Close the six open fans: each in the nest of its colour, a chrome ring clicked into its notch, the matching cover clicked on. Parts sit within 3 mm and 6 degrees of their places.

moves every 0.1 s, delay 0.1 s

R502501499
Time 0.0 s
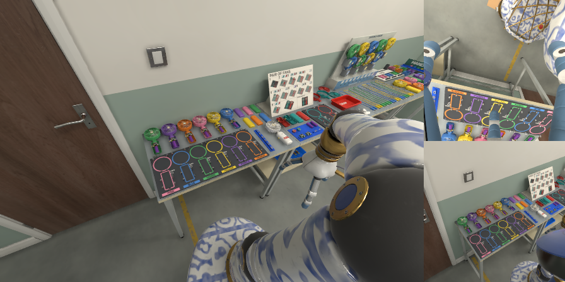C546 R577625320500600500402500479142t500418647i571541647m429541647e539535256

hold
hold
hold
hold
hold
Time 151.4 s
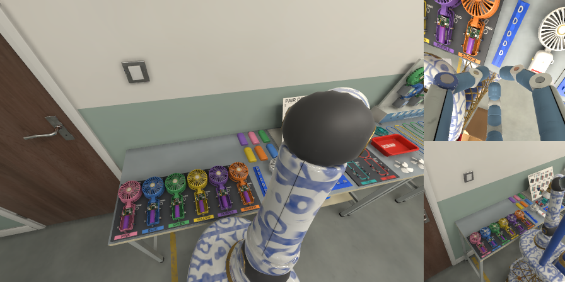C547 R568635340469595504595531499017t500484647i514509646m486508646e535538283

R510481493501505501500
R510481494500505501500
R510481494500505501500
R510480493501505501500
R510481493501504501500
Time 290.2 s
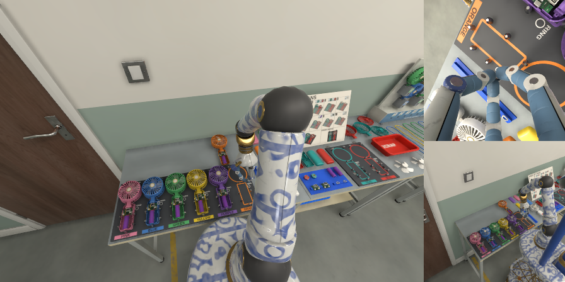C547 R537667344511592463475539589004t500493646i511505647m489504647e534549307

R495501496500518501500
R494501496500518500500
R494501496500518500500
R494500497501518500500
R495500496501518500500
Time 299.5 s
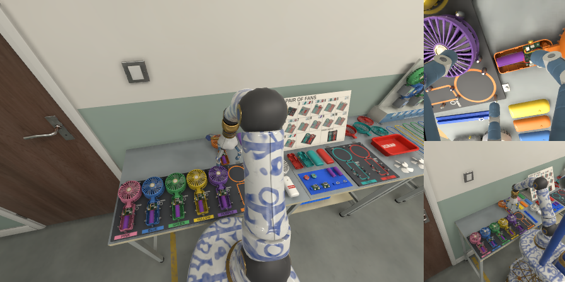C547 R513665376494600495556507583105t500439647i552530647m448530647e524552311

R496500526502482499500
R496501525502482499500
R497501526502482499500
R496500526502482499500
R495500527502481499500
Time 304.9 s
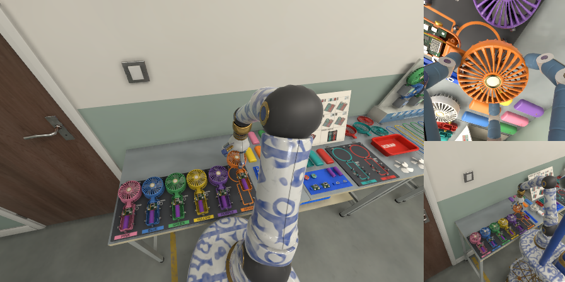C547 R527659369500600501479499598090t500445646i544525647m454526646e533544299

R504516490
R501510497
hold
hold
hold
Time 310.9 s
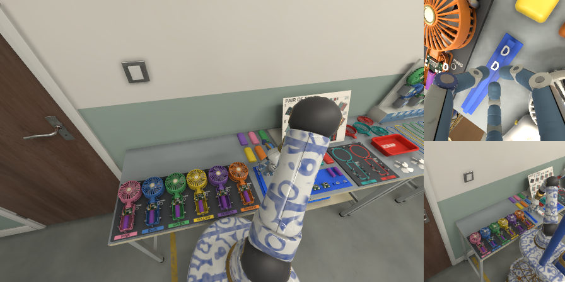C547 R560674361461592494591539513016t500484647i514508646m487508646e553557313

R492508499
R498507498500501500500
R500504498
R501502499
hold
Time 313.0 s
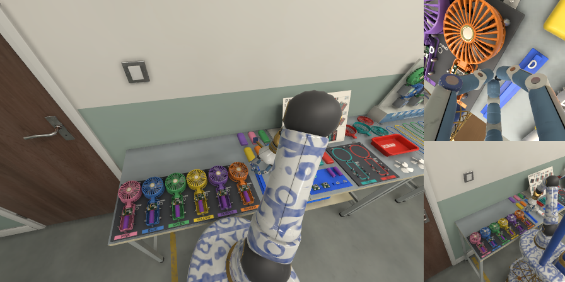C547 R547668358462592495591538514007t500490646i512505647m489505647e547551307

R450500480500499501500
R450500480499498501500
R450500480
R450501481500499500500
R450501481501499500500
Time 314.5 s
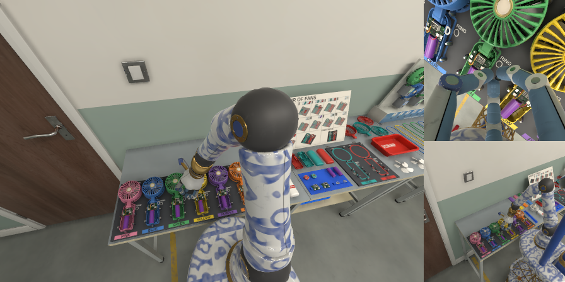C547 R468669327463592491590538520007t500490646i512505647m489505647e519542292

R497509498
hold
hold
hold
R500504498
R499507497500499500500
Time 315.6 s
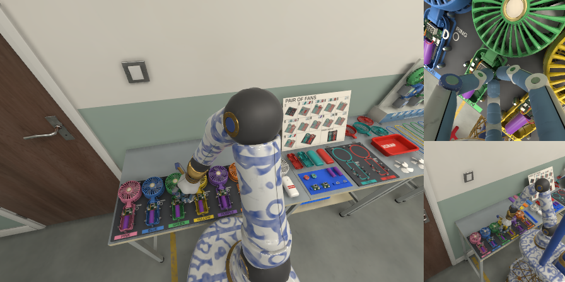C547 R465674326462592491590539520007t500490646i512505647m489505647e516545297

R500502499
R500502499t500501500i498500499
Rt500499501i500501501m499501501
R500501498
hold
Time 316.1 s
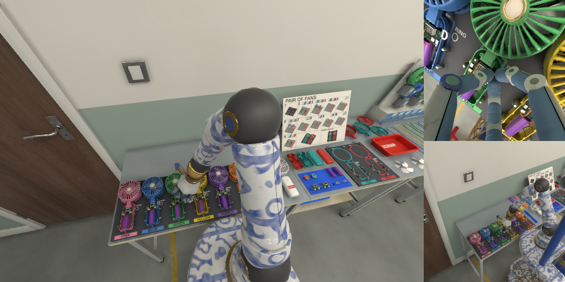C547 R465675326462592491590539520003t500490646i509505646m492504646e516545298

Rm499501501
Ri501501500
hold
hold
Ri501501501
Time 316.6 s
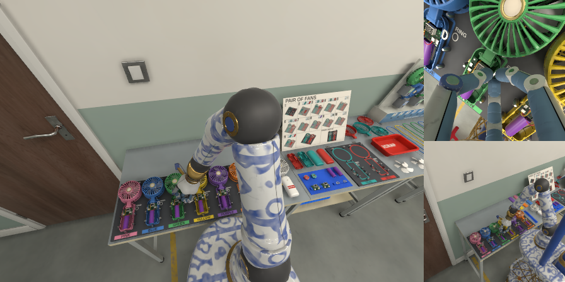C547 R465675326462592491590539520005t500489647i509505646m491505647e516545298

hold
hold
R500501498i500499500
Rt500497500i502501500m498501500
Rt500494500i504502500m495503500
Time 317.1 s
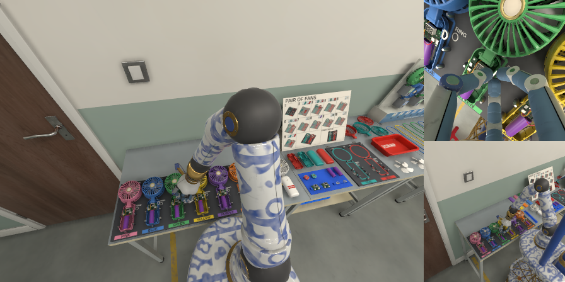C547 R465675326462592491590539520007t500489647i510506647m490506647e516545298

Rt500495500
hold
hold
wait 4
R500499499
R501497499
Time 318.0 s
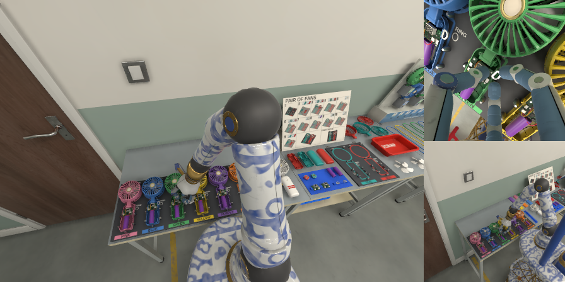C547 R465675326462592491590539520017t500484647i514508647m486508647e516545298

R504496500
R506496502
R505497502
hold
hold
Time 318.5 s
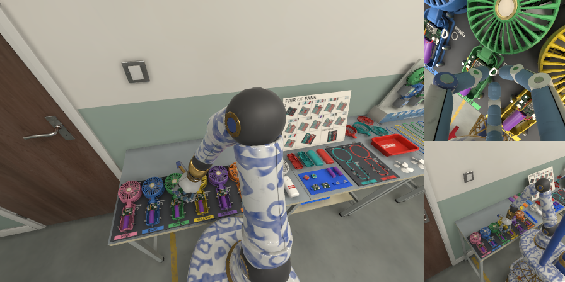C547 R466673327462592491590539520017t500484647i514508647m486508647e517544296

hold
R497501498
R494502497
R494505497500501500500
R497506498
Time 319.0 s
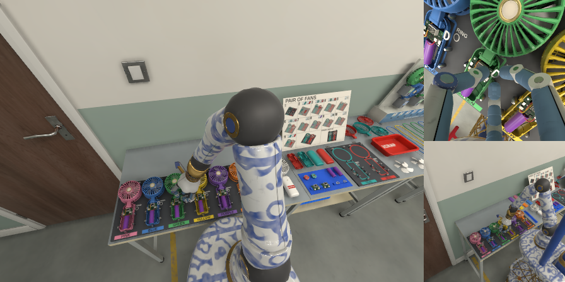C547 R465674327462592491590539520017t500484647i514508647m486508647e516544297

R499504500
R499502501
R500501502
R500500502
hold
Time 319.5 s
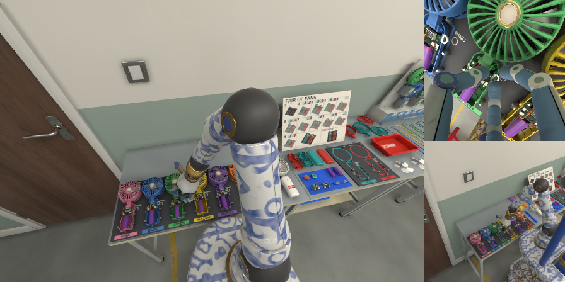C547 R464675328462592491590539520017t500484647i514508647m486508647e515545299

hold
R500500497
R501500496
R501498496
R501496498
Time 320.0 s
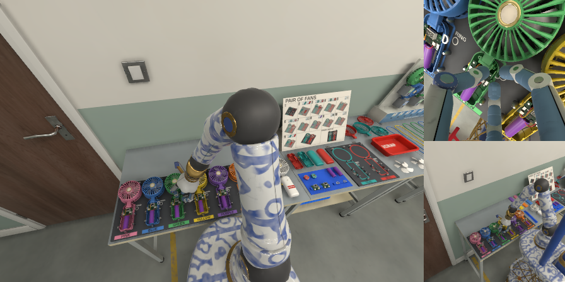C547 R464675327462592491590539520017t500484647i514508647m486508647e515545298

R503495498
R505496498
R504498498
hold
hold
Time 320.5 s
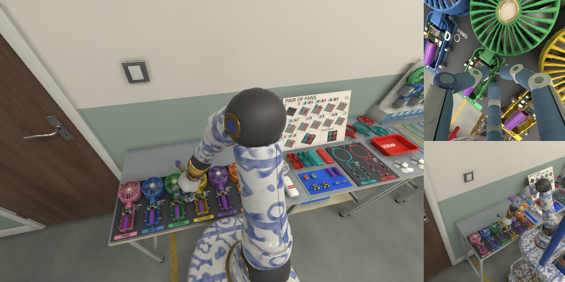C547 R466672327462592491590539520017t500484647i514508647m486508647e516544296

R501496498
R501491498
R500485499
R499482499
R500484499
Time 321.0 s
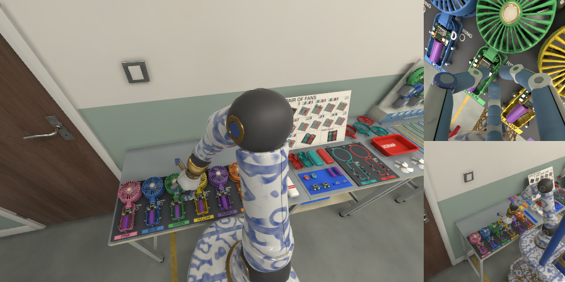C547 R466667327462592491590539520017t500484647i514508647m486508647e517542292

R500488498501500499500
R499494498502500493500
R498497498503500487500
R497499498503500484500
R498499499504500483500
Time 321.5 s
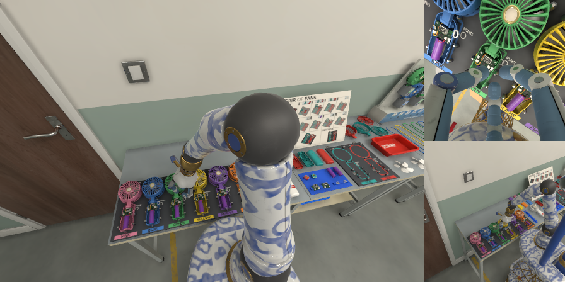C547 R466663327475597494594526521017t500484647i514508647m486508647e516540285

R499499499504500482500
R499499499504501483500
R499499499503501490500
hold
hold
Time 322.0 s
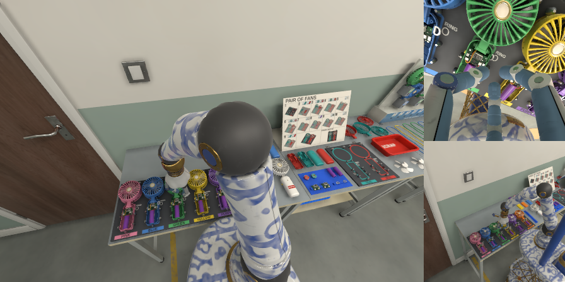C547 R466662327500600500598500521017t500484647i514508647m486508647e507541281

hold
R496501504
R492501510500499500500
R489502514500496500500
R489502514501492500500t500498500i502501499m498501499
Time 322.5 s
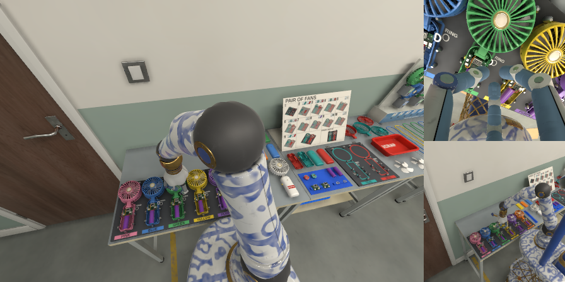C547 R463663330500600500597500523017t500484647i514508647m486508647e505542283

R492501510501487500500t500492500i507504499m493504499
R495501506500483500500t500487500i512507500m489506500
R497501503500482500500t500483500i515509500m485508500
R498501503500482500500t500482500i517510500m484509500
R498501502500482500500t500482500i517510500m483510500
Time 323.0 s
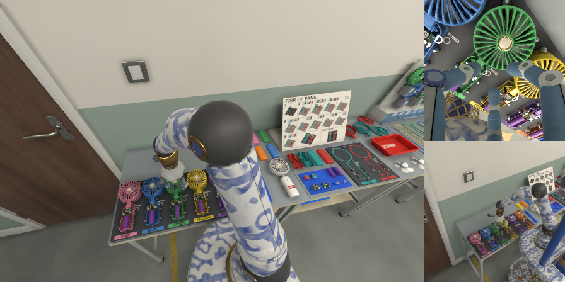C547 R460663335500600500589500546039t500472647i524514647m476513646e502544287

R498501502501482500500t500482500i517510500m483510500
R497500502501483500500t500482500i517510500m483510500
R498500502500483500500t500483500i515509500m485509500
R498501502500482500500e498509519
R498502502500482500500
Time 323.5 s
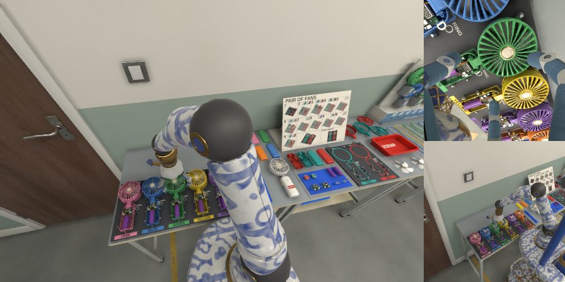C547 R458663337500600500566500575099t500442647i550529647m451529647e503545290

R498501502500482500500
R498501503500482499500
R498501502500482499500
R498502502500483500500
R498501502500483500500
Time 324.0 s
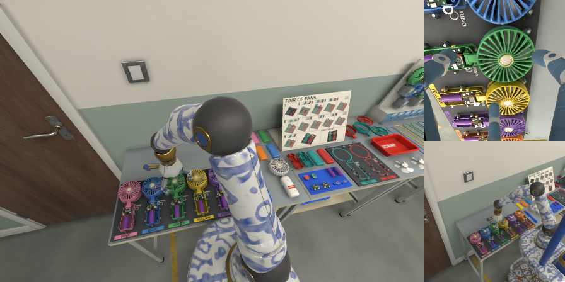C547 R457664339500600500537500593107t500438647i553531647m447530647e504546293

R498501503500482500500
R497502502500482500500
R498502502500482500500
R498502502500482500500
R498503502500482500500
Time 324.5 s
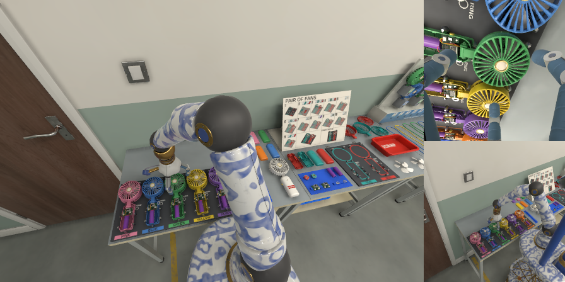C547 R456664341500600500504500600107t500438647i553531647m447531647e504547297

R498504502500483500500
R499505501500484500500
R500504499501490500500
hold
hold
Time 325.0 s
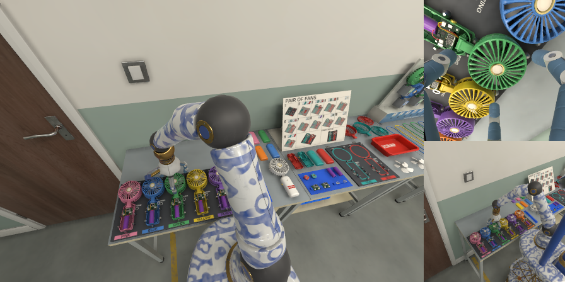C547 R455666342500600500478500598107t500438647i553531647m447531647e504549299

hold
R498504501500503500500
R497508504500504500500
R497513504500504500500
R498515502500505500500
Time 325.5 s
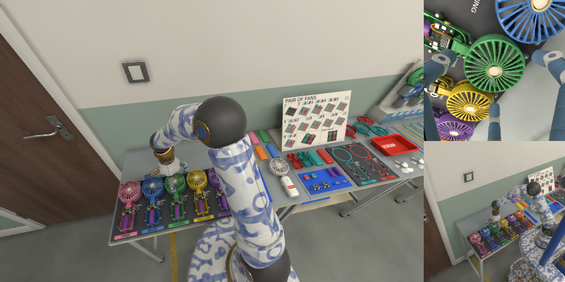C547 R454668344500600500482500598107t500438647i553531647m447531647e503550301

R499514500
R500511499
hold
hold
hold
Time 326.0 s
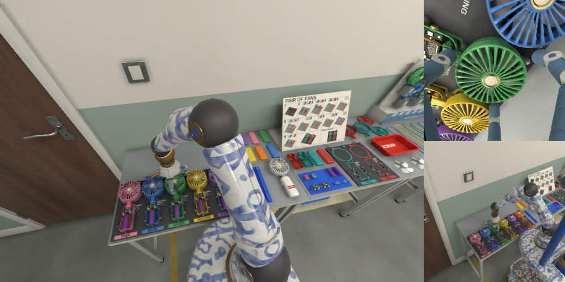C547 R453674344500600500486500599107t500438647i553531647m447531647e500553304

Rt500507500i496498500m504497500
R500501499
Ri496498500m504497500
Rt500497500i496497500m504498500
Ri496497500m505498500
Ri496497500
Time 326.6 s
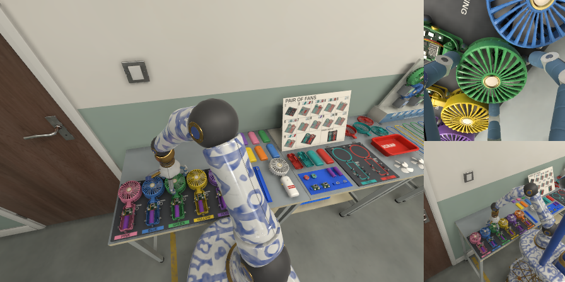C547 R453674344500600500486500599097t500443647i549529647m451528647e500553304

Ri496498500m499500500
Ri496498500m498501500
Ri496498500
Ri496497500
Rt500507500i496497500m505497500
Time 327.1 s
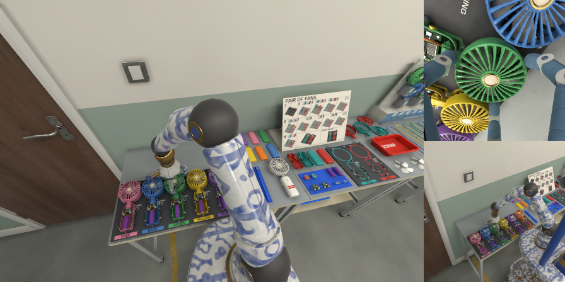C547 R453674344500600500486500599095t500440647i544526647m453527647e500553304

Rt500514499i488493498m514492499
Rt500520499i480488496m523487497
Rt500520498i478487495m523486496
hold
hold
R501493498
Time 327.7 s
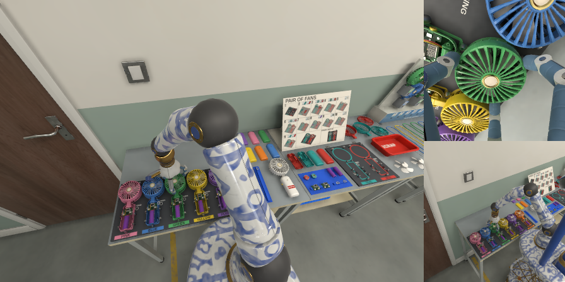C547 R453674344500600500486500599089t500444647i541525647m455527647e500553304

R500484499
R499473504
R498467512
R495473528500499500500
R492483543
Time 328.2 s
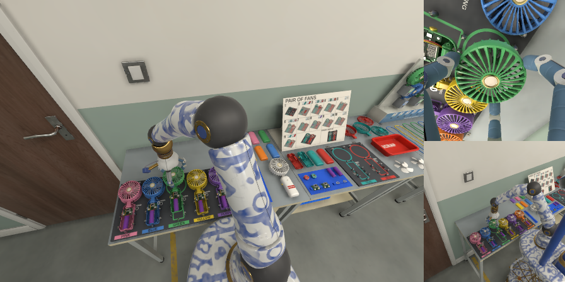C547 R452661349500600500485500599089t500444647i541525647m455527647e503550301

R491494551500498500500
R491499552
R491500552501498500500
R490501551501498500500
R489501552501498500500
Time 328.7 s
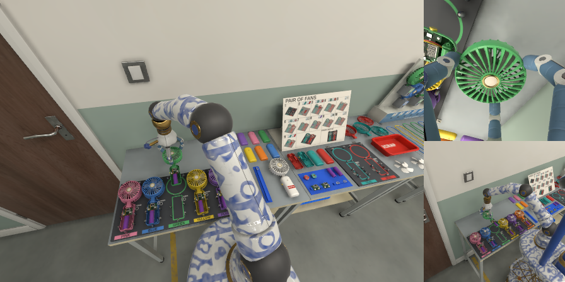C547 R447658377500600499482501598089t500444647i541525647m455527647e499562315

R490503548501498500500
R494511535
R497519522501499500500
R499523514
R501526506500499499500
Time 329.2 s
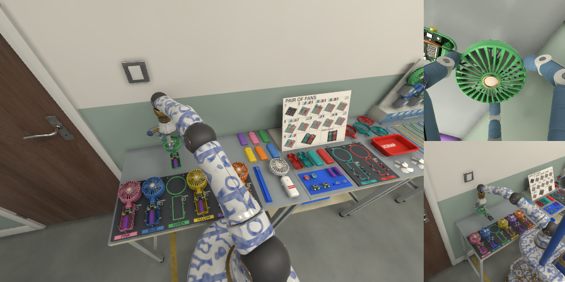C547 R442664399500600499479502598089t500444647i541525647m455527647e491589329

R503528498
R503524493
R504515492t500515499i482490496m519488497
R505508491t500506500i492496499m508495500
R505503491t500499500i501500500m499500500
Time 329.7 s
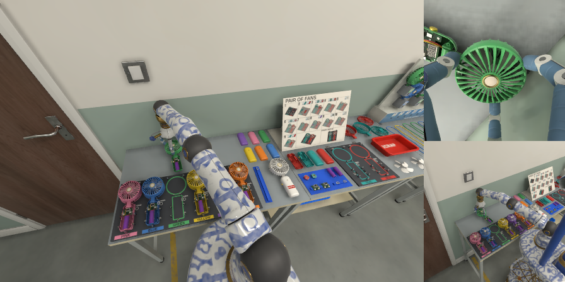C547 R442675401501600498479502598089t500444647i541525647m455527647e487604331

Rt500499500i501500500m499501500
Rt500498500i502501500m499501500
Rt500498500i502501500m499501500
Rt500496500i504502500m496502500
Rt500496500i508504500m495502500
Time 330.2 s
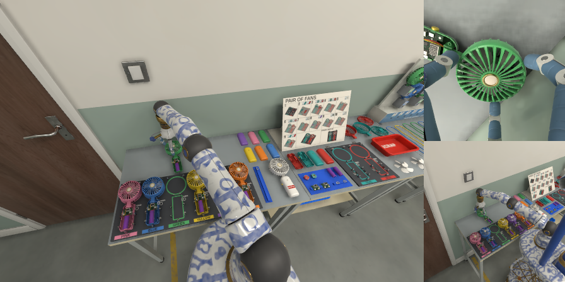C547 R442675401501600498479502598095t500441647i544526647m452529647e487603331

Rt500499500m496501500
Rt500501500
hold
hold
Rt500501500
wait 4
R505495491
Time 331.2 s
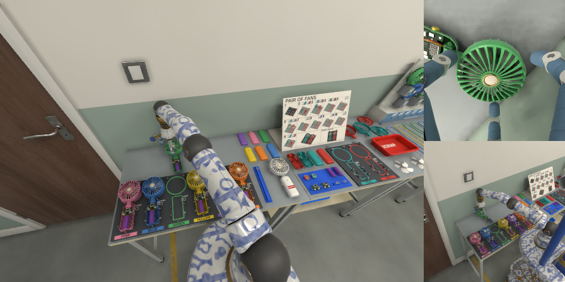C547 R442675401501600498479502598103t500440646i551530647m448530647e487603331

R507515473492497495500e488555500
R508490482496499498500e488563500
R505469498504502502500e496533500
hold
R506496491501500501500
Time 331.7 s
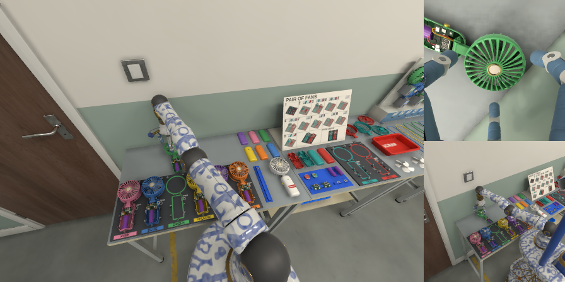C547 R442668401502600497479503598104t500440646i551530647m448530647e483619331

hold
hold
hold
hold
R505496494
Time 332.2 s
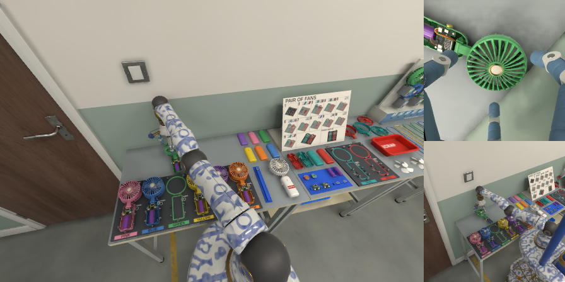C547 R443669400502600495479505598104t500440646i551530647m448530647e483621331

R506495494
R508500490
hold
hold
hold
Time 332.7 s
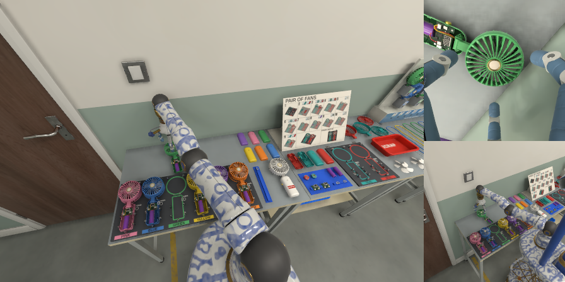C547 R443667401502600497479504598104t500440646i551530647m448530647e484619331

Rt500501500i499500500
R505501489t500506500i495497500m505497500
Rt500512500i490494500m510494500
Ri490494500m510494500
Rt500508500i490494500m510494500
Rt500504500i490494500m510494500
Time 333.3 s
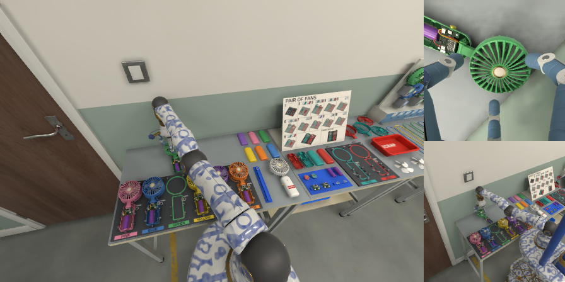C547 R443670399504600494478507597086t500450647i544525647m455526647e483621331

Rt500504500i490494500m510494500
Rt500508500i490494500m511494500
Rt500512500i490494500m511494500
Rt500512500i490494500m511494500
Rt500512500i490494500m511494500
